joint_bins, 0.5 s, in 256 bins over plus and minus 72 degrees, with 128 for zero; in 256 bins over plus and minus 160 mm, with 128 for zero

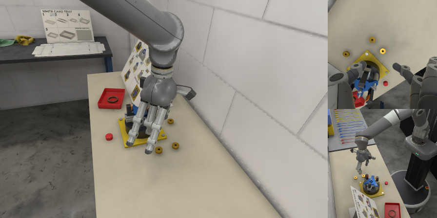R joints -21 34 -36 96 4 68 114, 624 -52 135, -1 0 -100, -90 -44 1, 72, tips 0 -56 176, 30 122 159, 0 39 178, -30 120 161. Torso joints 757. Camera 337 -386 523, 54 59 -60, 77 -64 7

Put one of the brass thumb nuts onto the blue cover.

132 138 131 132 141 114 131 71 128 141 128 128 128 128 128 124 128 128 128 128 128
